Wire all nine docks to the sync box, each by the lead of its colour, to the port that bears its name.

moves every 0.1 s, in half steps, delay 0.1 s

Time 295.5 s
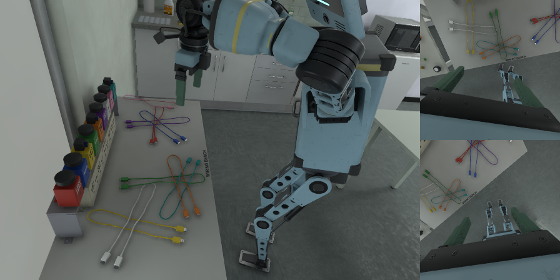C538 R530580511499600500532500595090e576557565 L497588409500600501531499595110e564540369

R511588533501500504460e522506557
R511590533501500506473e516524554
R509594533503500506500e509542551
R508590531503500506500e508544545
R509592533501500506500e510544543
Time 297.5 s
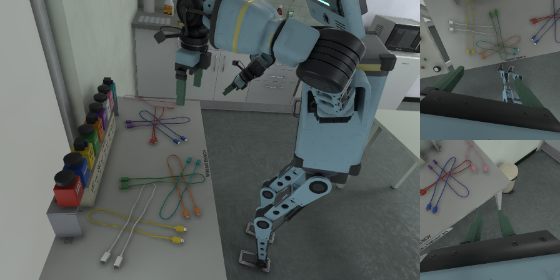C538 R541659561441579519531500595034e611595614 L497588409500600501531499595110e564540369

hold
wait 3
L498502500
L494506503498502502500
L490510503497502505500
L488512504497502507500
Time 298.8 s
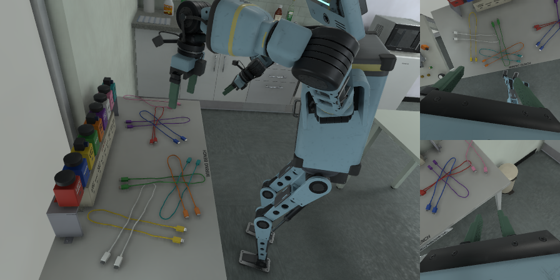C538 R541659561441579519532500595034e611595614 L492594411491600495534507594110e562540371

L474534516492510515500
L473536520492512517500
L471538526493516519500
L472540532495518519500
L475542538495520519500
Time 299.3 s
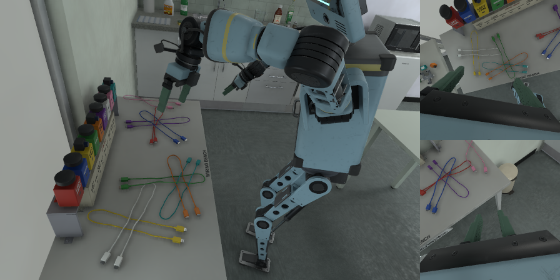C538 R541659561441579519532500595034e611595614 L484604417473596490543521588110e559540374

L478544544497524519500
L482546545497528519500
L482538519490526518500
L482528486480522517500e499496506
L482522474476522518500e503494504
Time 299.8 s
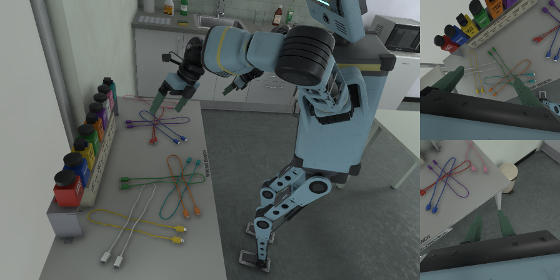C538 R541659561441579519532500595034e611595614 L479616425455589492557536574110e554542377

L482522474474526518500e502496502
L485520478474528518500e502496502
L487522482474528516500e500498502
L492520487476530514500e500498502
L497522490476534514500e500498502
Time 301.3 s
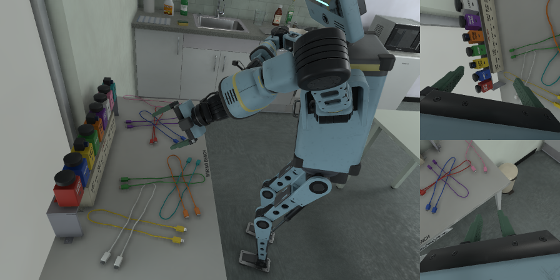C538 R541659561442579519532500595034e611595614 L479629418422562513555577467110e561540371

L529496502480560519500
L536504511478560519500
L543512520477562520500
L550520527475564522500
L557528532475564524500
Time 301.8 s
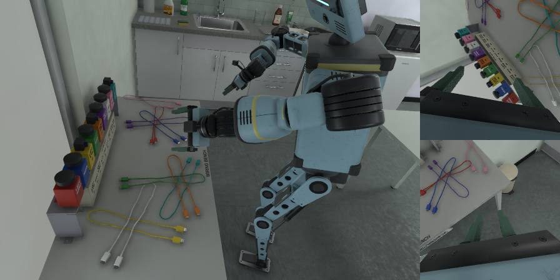C538 R541659561441579519532500595034e611595614 L490629420431553549505571430110e574552353

L562534540475564526500
L563540546476566528500
L564544550474566530500
L566546551472568532500e500574484
L566548551472568532500e493574491
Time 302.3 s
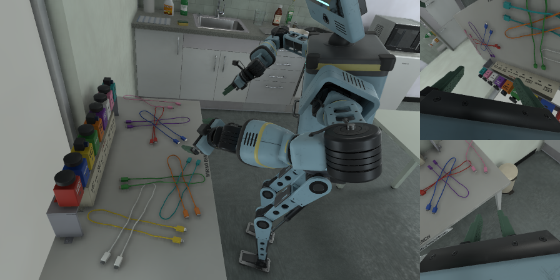C538 R541659561441579519532500595034e611595614 L507639431456553573443546432110e579572343

L564552550473568534500e488572498
L561554548473568536500e478572503
L555550547473566538500
L549550544473566540500
L542550538472564542500e466554519
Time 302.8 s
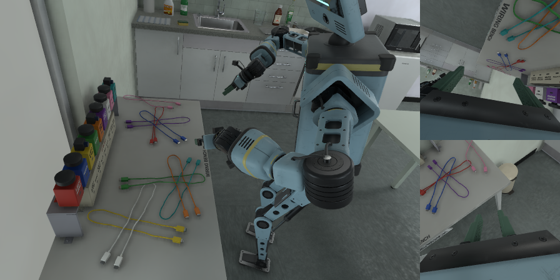C538 R541659561441579519532500595034e611595614 L523652443484561578404509473110e575591343

L533546534472562542500e461546524
L525542531472562542500e459540526
L518542526472560542500e458538530
L505534523472556544500e458530532
L499532520470554545500e456526534
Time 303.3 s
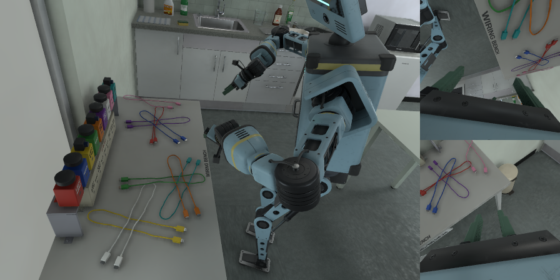C538 R541659561441579520532500595034e611595614 L532666453499578562415467540110e565604349

L490522518472552544500e456516534
L484518516472548542500e457512536
L478510515472544542500e459510536
L474504514473540540500e461504536
L472502514473538538500e463502536
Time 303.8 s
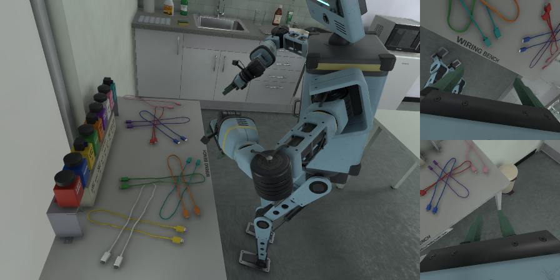C538 R541659561441579520532500595034e611595614 L527671458488590542461457582110e553609359

L465494513473536540500e465498535
L465490513475532538500e468494533
L467488513477528534500e470494533
L469482512478526533500e474490530
L471482512480522531500e476490528
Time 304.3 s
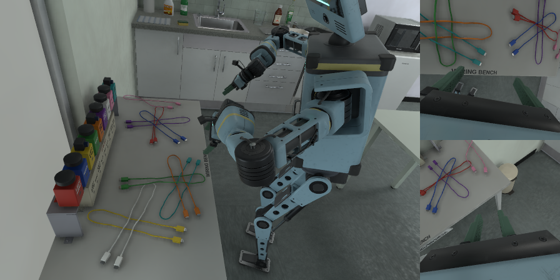C538 R541659561441579520532500595034e611595614 L518668461467590528503472596110e544608369

L473480512482520527500e479490525
L475480512483518525500e481490523
L477480509485514522500e485490520
L481482509487512520500e486492518
L483482508490510518500e488492514
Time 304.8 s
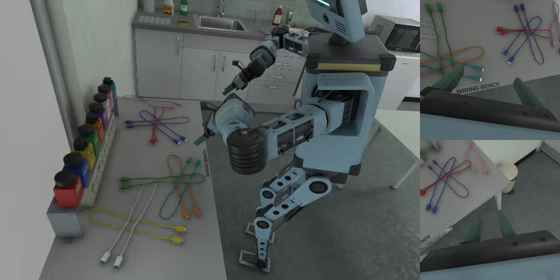C538 R541659561441579520532500595034e611595614 L511663464450584521525491596110e538605376

L487488506492508513500e490496512
L489488506493506511500e493496509
L494490503495504507500
L496496501497502505500
hold
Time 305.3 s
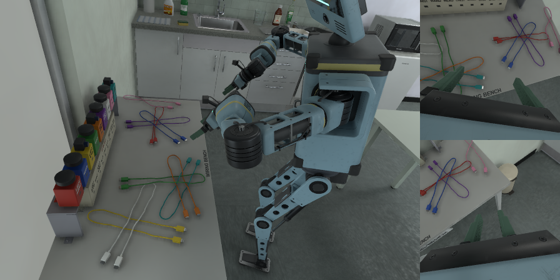C538 R541659561441579519532500595034e611595614 L508659466442579519532500595110e536603379

hold
hold
B503500502
B510498508
B521497517
B532496525
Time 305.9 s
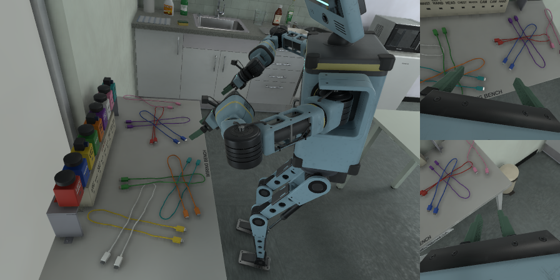C538 R539659560441578519531500595034e608595614 L507659465441579519531500595110e536604379

B543495533
B551494539
B557493544
B561493548
B564493550
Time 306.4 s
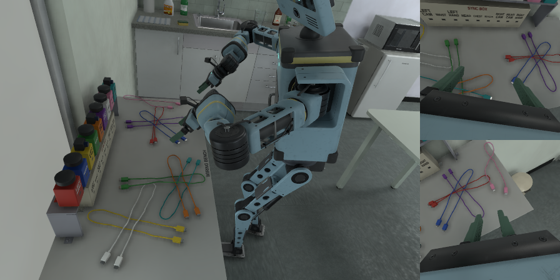C538 R502659557439579510516500599034e568595620 L485659458439579510516500599110e527604377

B564493550
B563494549
B560494547
B554494543
B546494537
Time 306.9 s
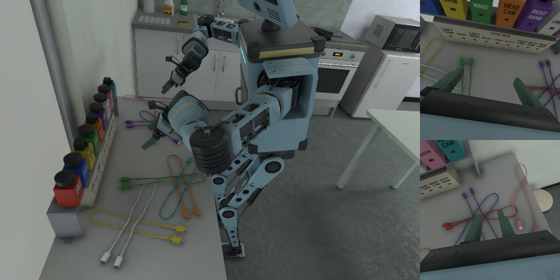C538 R456659543438579498497500600034e510595618 L458660443439579498498500600110e515604371

B538495530
B528497522
B518498514
hold
hold
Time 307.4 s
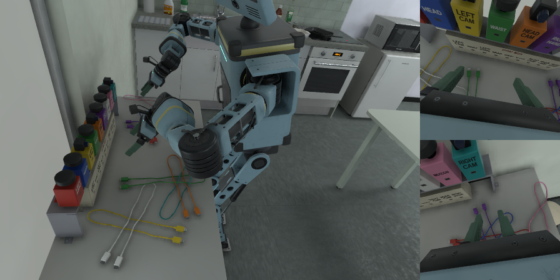C538 R436659534439579493488500599034e478595612 L447660434439579493489500599110e510604368

hold
hold
hold
hold
hold
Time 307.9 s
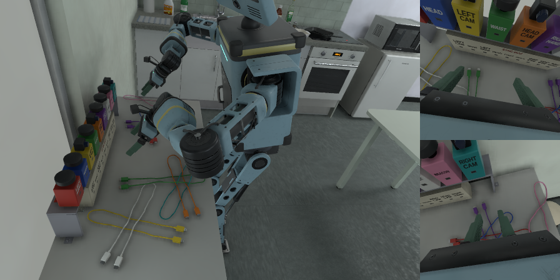C538 R437659534439579493489500599034e478595612 L447660435439579493489500599110e510604368

hold
R491520491500498498500 L521498479506500487500
R477542483501494494500 L540496456512500472500
R468560474503492492500 L557494435517500461500
R461572469503490492500 L570492425520500453500
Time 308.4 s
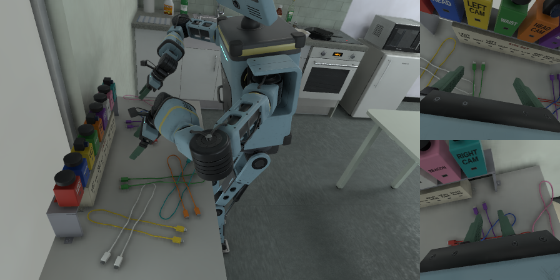C538 R434664533441580492487500599034e477597610 L452659430447585496489497599110e515601364

R461578469501488492500 L576490423521500451500
R464572473501490492500 L578488422521502451500
R469558478501492492500 L578486422521504451500
R477542481501494494500 L578486422523506450500
R486528488502496498500 L576486423523508450500
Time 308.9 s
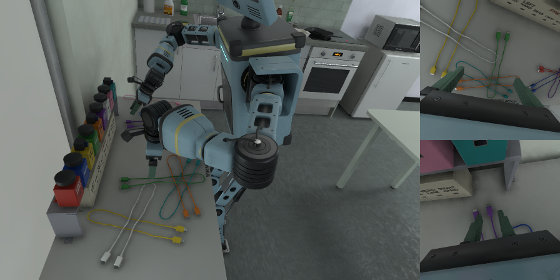C538 R423684525449585488477500597034e471605599 L474656407495599516486483598110e538594354

R491518493 L572484425522510454500
R496508499500498500500 L560486441517508463500
R498502500 L542490458510506472500
L521496479506504485500
L507500493
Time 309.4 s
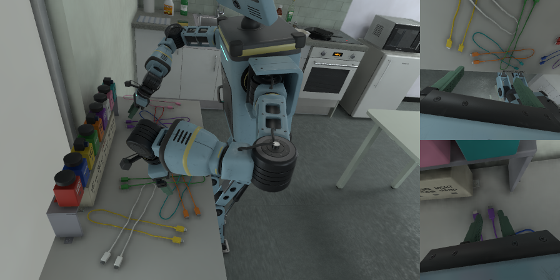C538 R422687523450586488475499597034e470607596 L489652391529591531485472595110e547592352

hold
hold
hold
R494518499500502500500
R490534497
R492538497500502498500e495516480
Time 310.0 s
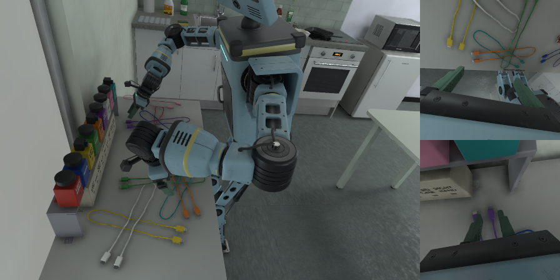C538 R421688523450586488476499597034e470608596 L490652391530590531485472595110e547592352

R496532499
R498528500
R500524500
R500512500
R500504500
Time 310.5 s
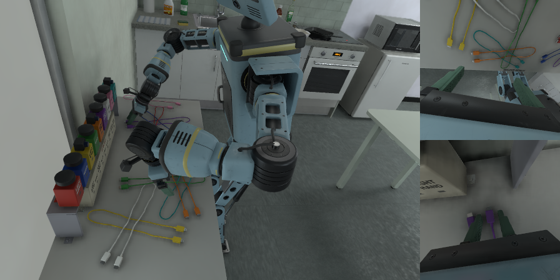C538 R420697523450586488477500597034e470612592 L490652391530590531485472595110e547592352

hold
R500504500500500500466
hold
hold
hold
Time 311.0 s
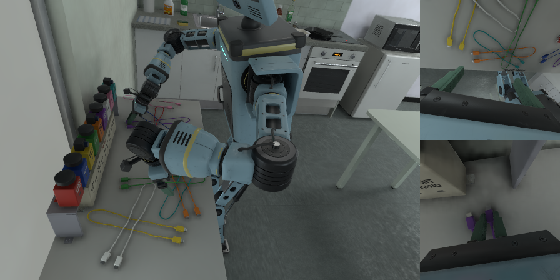C538 R420697523450586489477499597016e470612592 L490652391530590531485472595110e547592352

hold
hold
R500478498
R501450496
R506430483500502500500
R520436467502506500500
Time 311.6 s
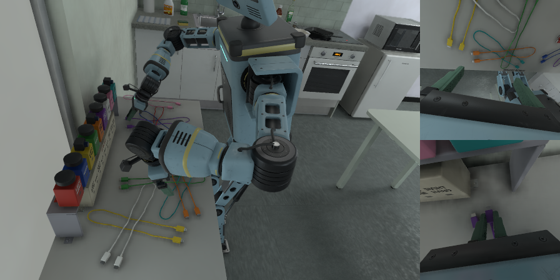C538 R420690522450586488477500597015e469609594 L490652391530590531485472595110e547593352

R534460441502512500500
R543488421500514500500
R535514420500514500500
R512526432500512500500
R482528458
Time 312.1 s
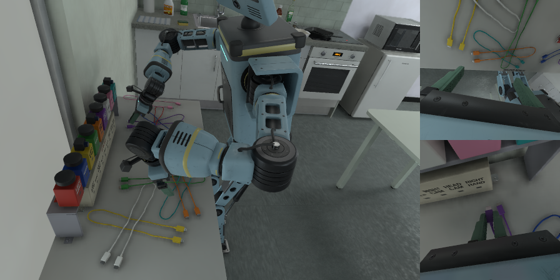C538 R428685504449586495488499599015e465609581 L490652391530590531485472595110e547592352

R459522482
R461514493
R473506498
R488500498 L500500500
hold
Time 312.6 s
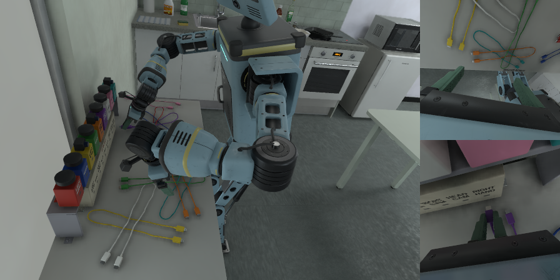C538 R420689501449586495489499599015e464612572 L490652391530590531485472595110e547592352

hold
R498500500
hold
hold
hold
R488500502500502502500
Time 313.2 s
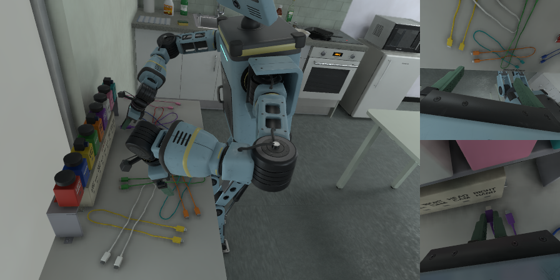C538 R420689500449586495489499599015e464612572 L490652391530590531485472595110e547592352

R476500501
R474500500498502500500
R474500500
R478500499500500502500
R479500497
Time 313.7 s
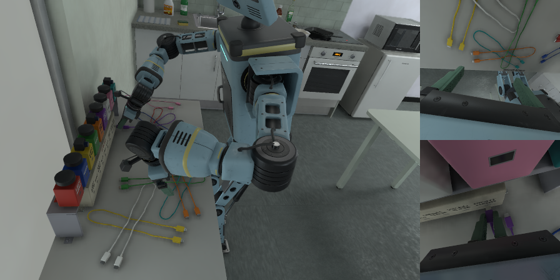C538 R414689501449586495491500600015e464612571 L490652391530590531485472595110e547592352

R475502497499500504500
R469502496499500506500
R467502499
R473502498
hold
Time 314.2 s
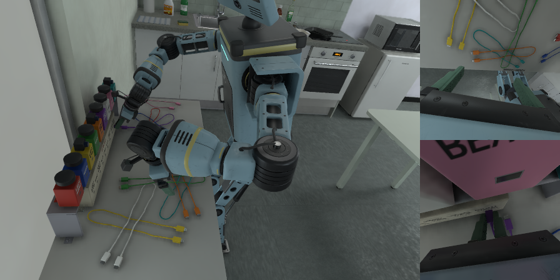C538 R412689500448585496490499600015e464612569 L490652391530590531485472595110e547592352

hold
hold
R471502498
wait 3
R473502498
R484502498499500504500
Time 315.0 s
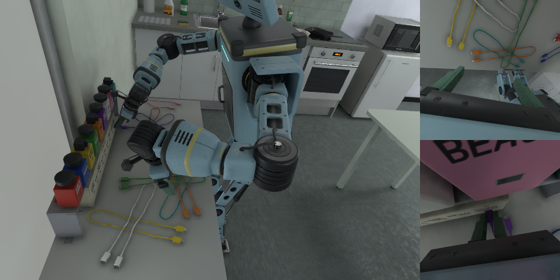C538 R412689500449586496490499600015e464612569 L490652391529590531485472595110e547592352

R494500501
R498500500
hold
hold
R496500501500500500519
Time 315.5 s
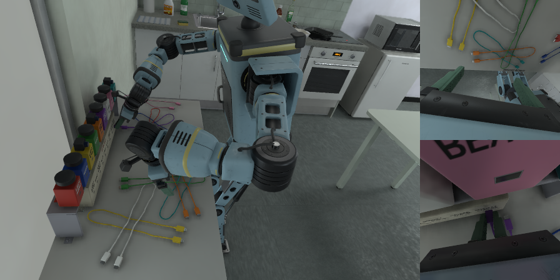C538 R412689500448585495490499600015e464612570 L490652391530590531485472595110e547592352

hold
hold
hold
R504498499
R512484500
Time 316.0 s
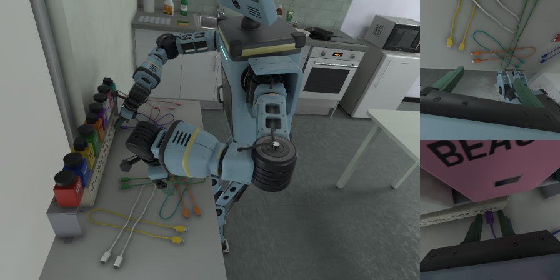C538 R412689500448585495490499600034e464612570 L490652391530590531485472595110e547592352

R521466503500500498500
R542452508501500492500
R559452514502500486500
R544480526
R518514540500498498500
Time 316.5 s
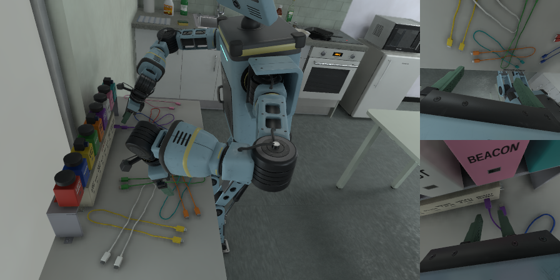C538 R422679502453588495490500599034e463607575 L490652391530590531485472595110e547592352

R497534539501496504500
R484534529499498508500
R484524518499498508500e503508510
R490516512e501502506
R495506505
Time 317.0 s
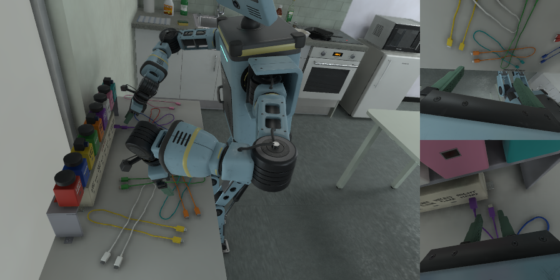C538 R421686510450586494488500599034e465609582 L490652391530590531485472595110e547593352

R498502500
R500502500
R500502500
hold
R500500500498500502500
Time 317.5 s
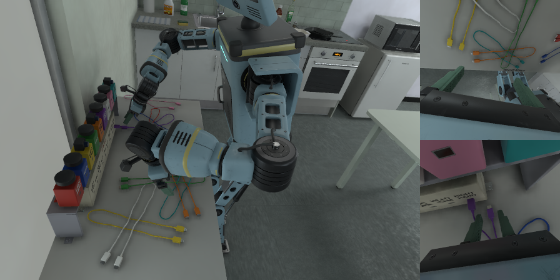C538 R420687511449586494488499599034e465609582 L490652391530590531485472595110e547593352

hold
R500500500500500500500
hold
hold
R494518499500498500500
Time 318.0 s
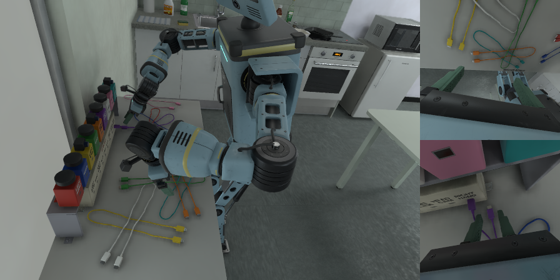C538 R420687511449586494488500599034e465609583 L490652391530590531485472595110e547593352

R490534497500494500500
R492538497
R493530497500498500500
R500528498500498500500
R500522500
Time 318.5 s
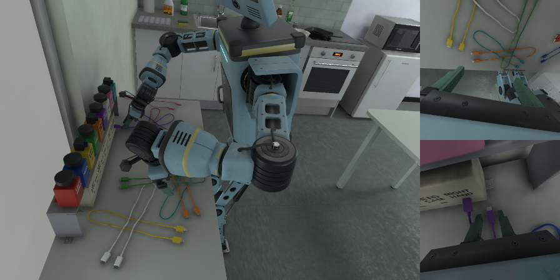C538 R418695510449586492485500599034e466613580 L490652391530590531485472595110e547593352

R500514500
hold
hold
R500504502500500500466
hold
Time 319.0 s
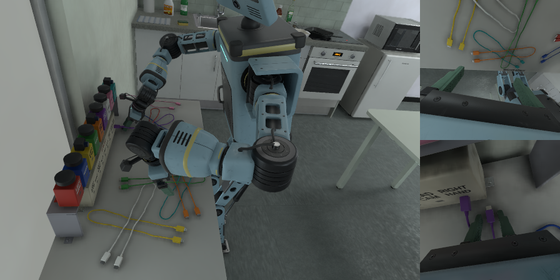C538 R418697510449586492484499599034e466615580 L490652391530590531485472595110e547593352

R500504500
hold
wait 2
R500480500
R500454498
R503430492
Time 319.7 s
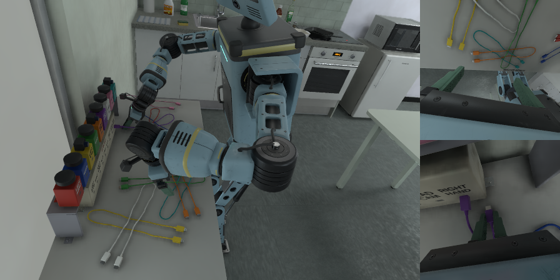C538 R418696510449586492484499599015e466614580 L490652391530590531485472595110e547593352

R514426482
R526434458502502500500
R535446434502504500500
R540452424500504500500
R539452422500504500500
